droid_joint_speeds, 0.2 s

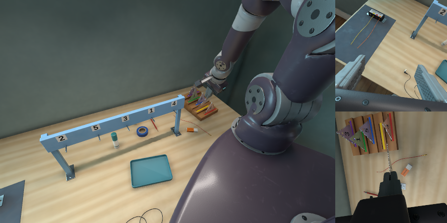R joints 52 -10 72 94 -48 3 106, 277 -477 237, 21 -32 -92, -90 30 -31, 1. L joints 51 -8 46 136 113 43 9, 322 289 316, 70 -12 -70, -16 -99 1, 94. Torso joints 873. Base. Camera 116 166 665, 39 -65 -65, -84 -54 4

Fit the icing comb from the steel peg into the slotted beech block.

[0.01, 0.04, -0.03, -0.01, 0.00, -0.01, -0.01, 1.00, -0.03, -0.02, 0.01, 0.01, 0.03, -0.01, 0.00, 0.00, 0.000, 0.000, 0.000, 0.00]
